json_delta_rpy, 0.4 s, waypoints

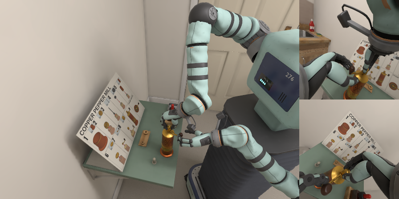R 443 -45 1055, -1 0 -100, 83 -55 -1, 9, tips 10 27 105, 20 48 105, 6 51 106. L 396 8 1061, 44 -77 -47, -87 -50 0, 32, tips 13 -17 105, 20 -61 105, 5 -62 105. Base. Camera 595 397 1686, -12 -70 -70, -98 20 -3

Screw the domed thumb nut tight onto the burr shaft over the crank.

{"right": {"position": {"x": 0.2, "y": -0.2, "z": 0.9}, "rotation": {"roll": 0.0, "pitch": 0.1, "yaw": 0.5}, "grip": 0.17, "thumb": {"thumb_x": 0.4, "thumb_y": -3.2, "thumb_z": 0.3}, "index": {"index_x": -0.6, "index_y": 2.1, "index_z": -0.1}, "middle": {"middle_x": 0.0, "middle_y": 3.3, "middle_z": 0.4}}, "left": {"position": {"x": -0.3, "y": -0.1, "z": 0.0}, "rotation": {"roll": 0.0, "pitch": 0.4, "yaw": 0.0}, "thumb": {"thumb_x": 0.1, "thumb_y": -0.1, "thumb_z": 0.0}, "index": {"index_x": 1.0, "index_y": 2.1, "index_z": -0.2}, "middle": {"middle_x": 0.0, "middle_y": -0.5, "middle_z": -0.8}}, "base": {"forward": 0.5, "left": 0.0, "turn_left": 0.0}}
